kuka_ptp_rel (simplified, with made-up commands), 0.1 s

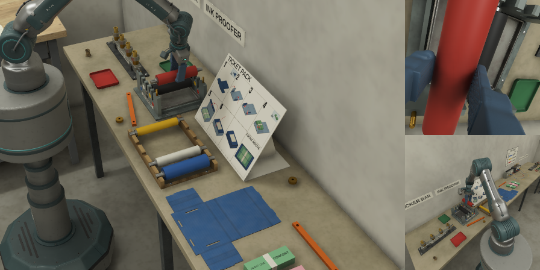R joints 24 42 90 20 57 -36, 585 -171 161, -1 32 -95, 2 95 32, 42. Torso joints 275. Base. Camera -191 -1928 1324, 36 70 -61, 89 -46 -1

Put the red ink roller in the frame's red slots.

PTP_REL {A1 0.03, A2 0.65, A3 0.07, A4 0.57, A5 -0.48, A6 -0.43}
GRIP(32.6)
